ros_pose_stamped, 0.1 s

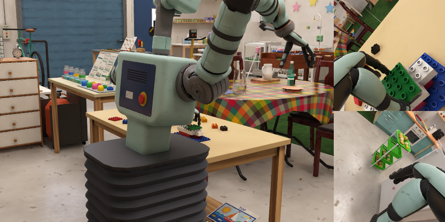R 372 -310 434, 0 0 -100, 91 -42 0, 81, tips 13 -10 103, 18 89 104, 3 90 105. L 474 377 63, 1 1 -100, -100 0 -1, 39, tips 12 -4 106, 12 -74 106, 5 -37 53. Base. Camera -731 -1192 563, 54 81 -21, 83 -55 0
right_pose: {position: {x: 0.3717, y: -0.3105, z: 0.4340}, orientation: {x: 0.844, y: 0.537, z: -0.001, w: 0.000}}
right_gripper: {position: 0.0806}
right_thumb: {thumb_x: 0.0126, thumb_y: -0.0104, thumb_z: 0.1033}
right_index: {index_x: 0.0178, index_y: 0.0890, index_z: 0.1043}
right_middle: {middle_x: 0.0034, middle_y: 0.0896, middle_z: 0.1053}
left_pose: {position: {x: 0.4743, y: 0.3775, z: 0.0635}, orientation: {x: -0.708, y: 0.706, z: 0.002, w: 0.008}}
left_gripper: {position: 0.0395}
left_thumb: {thumb_x: 0.0124, thumb_y: -0.0037, thumb_z: 0.1055}
left_index: {index_x: 0.0123, index_y: -0.0741, index_z: 0.1065}
left_middle: {middle_x: 0.0052, middle_y: -0.0374, middle_z: 0.0528}
base: {forward: 0.0000, left: 0.0000, turn_left: 0.000}

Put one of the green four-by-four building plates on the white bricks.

right_pose: {position: {x: 0.3718, y: -0.3104, z: 0.4340}, orientation: {x: 0.844, y: 0.537, z: 0.000, w: 0.000}}
right_thumb: {thumb_x: 0.0126, thumb_y: -0.0103, thumb_z: 0.1033}
left_pose: {position: {x: 0.4737, y: 0.3777, z: 0.0618}, orientation: {x: -0.711, y: 0.703, z: 0.006, w: 0.006}}
left_gripper: {position: 0.0246}
left_thumb: {thumb_x: 0.0133, thumb_y: -0.0228, thumb_z: 0.1046}
left_index: {index_x: 0.0135, index_y: -0.0553, index_z: 0.1055}
left_middle: {middle_x: 0.0052, middle_y: -0.0374, middle_z: 0.0527}
base: {forward: 0.0001, left: -0.0001, turn_left: 0.000}
